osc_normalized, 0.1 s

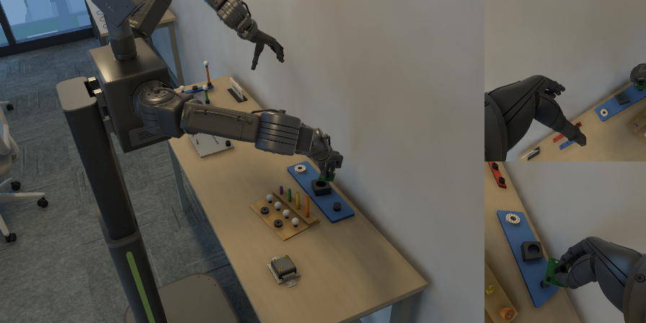R 550 -242 163, 0 -1 -100, 90 43 0, 10, tips 12 26 104, 20 49 106, 5 48 105, -8 35 47, -18 35 43. L 474 -16 482, 0 0 -100, -100 0 0, 81, tips 13 10 103, 18 -89 104, 3 -90 105, -11 -90 102, -24 -88 86. Base. Camera -116 -1227 1079, 29 76 -58, 90 -42 -9

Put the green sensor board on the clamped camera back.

[-0.058, -0.034, -0.001, 0.001, 0.001, 0.119, 1.00, 0.000, 0.000, 0.000, 0.000, 0.000, 0.000, 0.000, 0.000, 0.000, 0.000, 0.000, 0.000, 0.000, 0.000, 0.000, 0.000, 0.000, 0.000, 0.000, 0.000, 0.000, -1.00, 0.000, 0.000, 0.000, 0.000, 0.000, 0.000, 0.000, 0.000, 0.000, 0.000, 0.000, 0.000, 0.000, 0.000, 0.000, 0.000, 0.000, 0.000]
